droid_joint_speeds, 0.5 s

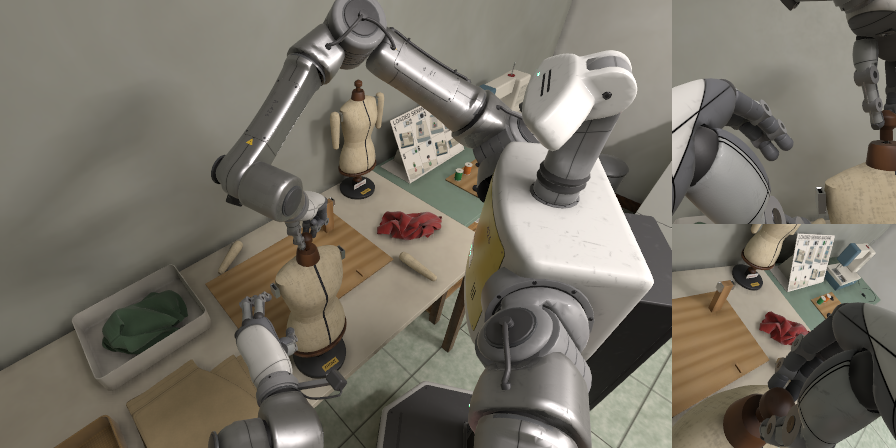R joints 125 27 -110 92 -56 98 -9, 473 -13 496, 1 0 -100, -16 -99 0, 22, tips 15 31 135, 25 69 136, 7 69 135, -11 44 71. L joints 51 92 -68 127 -122 -16 -122, 477 163 457, 15 -80 -59, -74 30 -60, 61, tips 12 -13 134, 25 -89 135, 7 -89 136, -11 -44 71. Torso joints 915. Base. Camera 260 516 1063, 19 -70 -69, -97 -24 -3

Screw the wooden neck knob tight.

[-0.13, 0.16, -0.25, -0.17, 0.90, -0.22, 1.26, 0.93, 0.000, 0.000, 0.000, 0.000, 0.000, 0.000, 0.000, 0.000, 0.000, 0.000, 0.000, 0.000, 0.00, 0.00, 0.00, 0.00, 0.00, 0.00, 0.00, 0.41, 0.000, 0.000, 0.000, 0.000, 0.000, 0.000, 0.000, 0.000, 0.000, 0.000, 0.000, 0.000, -0.001, 0.000, 0.000, 0.000]
